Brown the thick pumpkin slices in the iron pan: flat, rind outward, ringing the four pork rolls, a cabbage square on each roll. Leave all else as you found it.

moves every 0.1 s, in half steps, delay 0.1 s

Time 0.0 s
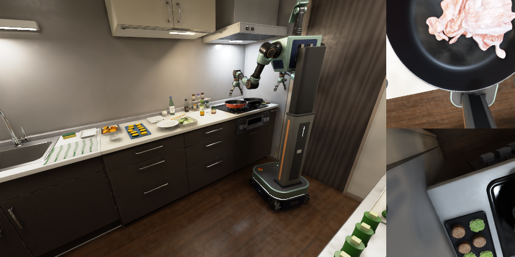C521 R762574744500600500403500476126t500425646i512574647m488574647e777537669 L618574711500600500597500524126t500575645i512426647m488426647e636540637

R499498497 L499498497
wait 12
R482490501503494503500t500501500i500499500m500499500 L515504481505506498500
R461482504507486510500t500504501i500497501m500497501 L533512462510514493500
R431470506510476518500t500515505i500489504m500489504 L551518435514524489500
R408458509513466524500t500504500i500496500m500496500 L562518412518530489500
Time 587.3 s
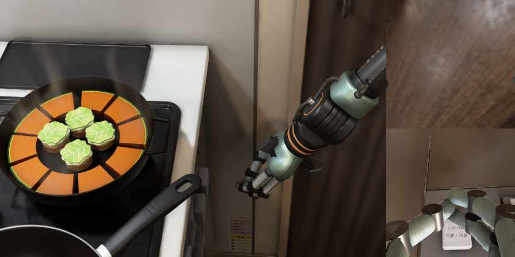C549 R510736421443582506489500401000t500496645i512506646m488504647e589623424 L595770245494599488594510532126t500575645i512426647m488426647e623638268

hold
hold
hold
hold
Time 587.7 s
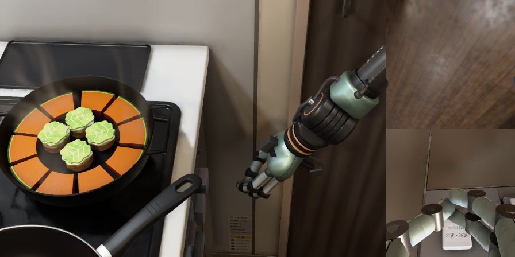C549 R510736421443582506489500401000t500496645i512506646m488504647e589623424 L595770245494599488594510532126t500575645i512426647m488426647e623638268

hold
hold
hold
hold
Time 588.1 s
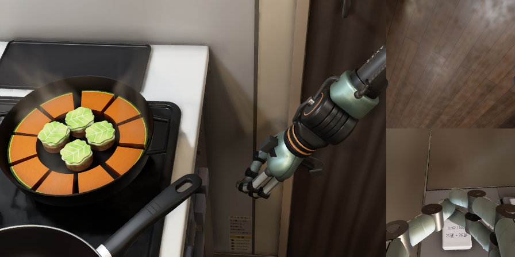C549 R510736421443582506489500401000t500496645i512506646m488504647e589623424 L595770245494599488594510532126t500575645i512426647m488426647e623638268

hold
hold
hold
hold
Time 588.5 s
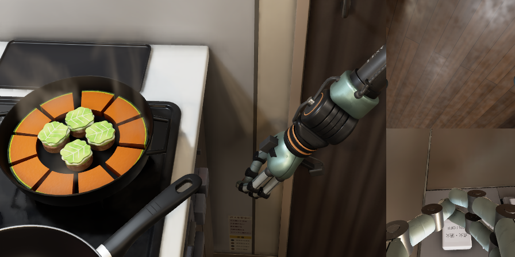C549 R510736421443582506489500401000t500496645i512506646m488504647e589623424 L595770245494599488594510532126t500575645i512426647m488426647e623638268

hold
hold
hold
hold
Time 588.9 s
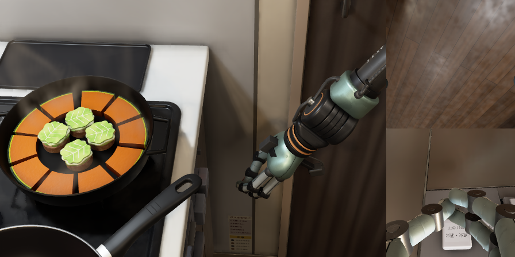C549 R510736421443582506489500401000t500496645i512506646m488504647e589623424 L595770245494599488594510532126t500575645i512426647m488426647e623638268

hold
hold
hold
hold
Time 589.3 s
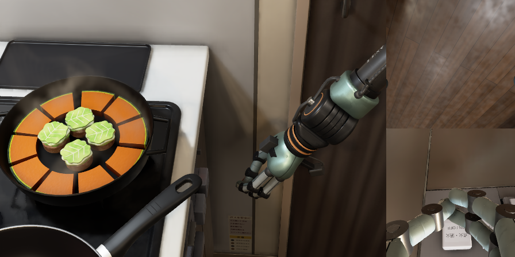C549 R510736421443582506489500401000t500496645i512506646m488504647e589623424 L595770245494599488594510532126t500575645i512426647m488426647e623638268

hold
hold
hold
hold
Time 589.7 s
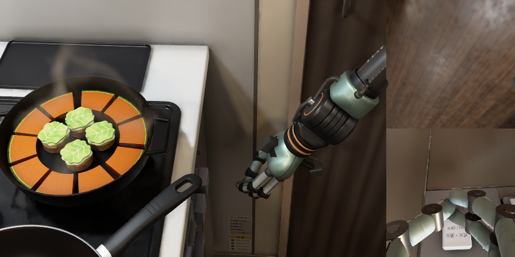C549 R510736421443582506489500401000t500496645i512506646m488504647e589623424 L595770245494599488594510532126t500575645i512426647m488426647e623638268

hold
hold
hold
hold
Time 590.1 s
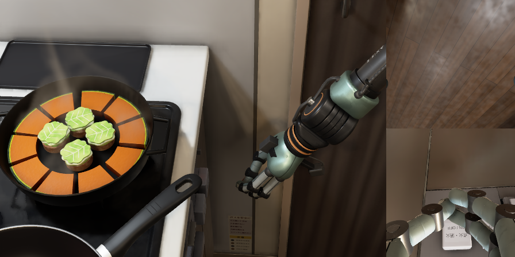C549 R510736421443582506489500401000t500496645i512506646m488504647e589623424 L595770245494599488594510532126t500575645i512426647m488426647e623638268

hold
hold
hold
hold
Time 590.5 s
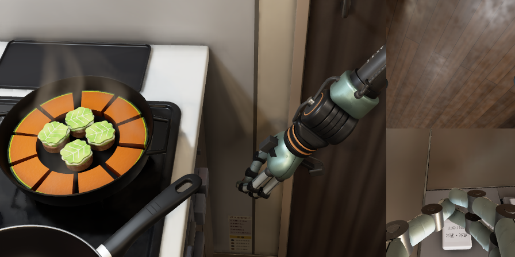C549 R510736421443582506489500401000t500496645i512506646m488504647e589623424 L595770245494599488594510532126t500575645i512426647m488426647e623638268

hold
hold
hold
hold
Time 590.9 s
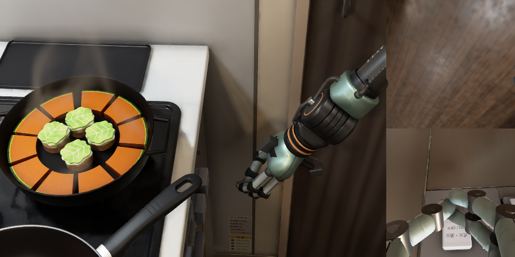C549 R510736421443582506489500401000t500496645i512506646m488504647e589623424 L595770245494599488594510532126t500575645i512426647m488426647e623638268

hold
hold
hold
hold
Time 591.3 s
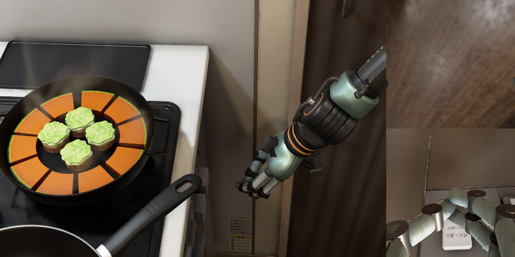C549 R510736421443582506489500401000t500496645i512506646m488504647e589623424 L595770245494599488594510532126t500575645i512426647m488426647e623638268

hold
hold
hold
hold
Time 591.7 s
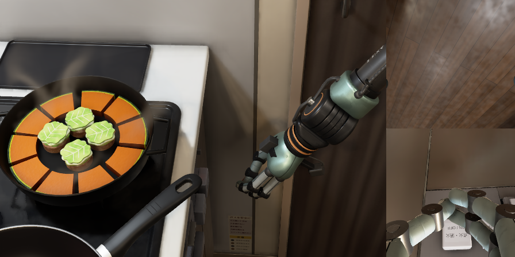C549 R510736421443582506489500401000t500496645i512506646m488504647e589623424 L595770245494599488594510532126t500575645i512426647m488426647e623638268

hold
hold
hold
hold
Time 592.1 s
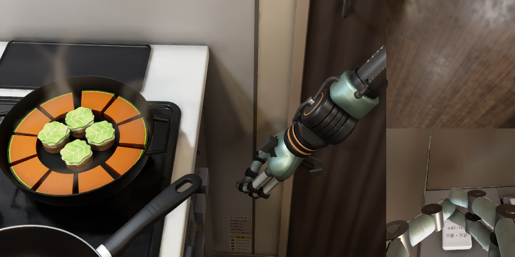C549 R510736421443582506489500401000t500496645i512506646m488504647e589623424 L595770245494599488594510532126t500575645i512426647m488426647e623638268

hold
hold
hold
hold
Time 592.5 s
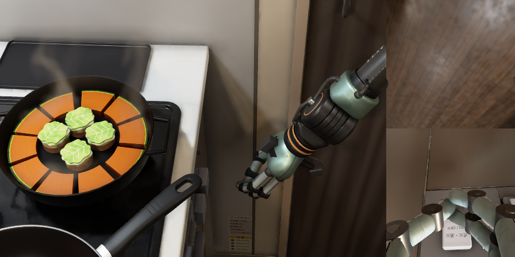C549 R510736421443582506489500401000t500496645i512506646m488504647e589623424 L595770245494599488594510532126t500575645i512426647m488426647e623638268

hold
hold
hold
hold
